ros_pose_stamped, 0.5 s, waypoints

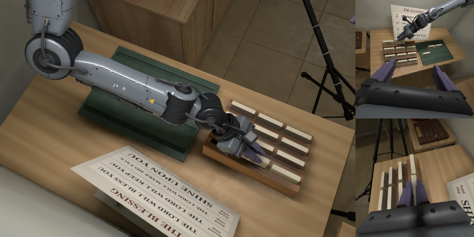R 549 -201 169, 69 24 -68, 34 -94 1, 13. L 438 115 407, -5 -78 -63, -100 2 5, 94. Base. Camera 587 -453 998, -30 19 -94, 66 75 -6
right_pose: {position: {x: 0.5493, y: -0.2012, z: 0.1691}, orientation: {x: -0.903, y: -0.163, z: -0.393, w: 0.063}}
right_gripper: {position: 0.0127}
left_pose: {position: {x: 0.4380, y: 0.1148, z: 0.4070}, orientation: {x: 0.639, y: -0.636, z: 0.285, w: 0.325}}
left_gripper: {position: 0.0940}
base: {forward: 0.0000, left: 0.0000, turn_left: 0.000}

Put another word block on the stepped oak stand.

right_pose: {position: {x: 0.5493, y: -0.2011, z: 0.1531}, orientation: {x: -0.903, y: -0.162, z: -0.393, w: 0.062}}
right_gripper: {position: 0.0000}
left_pose: {position: {x: 0.4381, y: 0.1147, z: 0.4071}, orientation: {x: 0.639, y: -0.636, z: 0.285, w: 0.325}}
base: {forward: 0.0001, left: -0.0001, turn_left: 0.000}
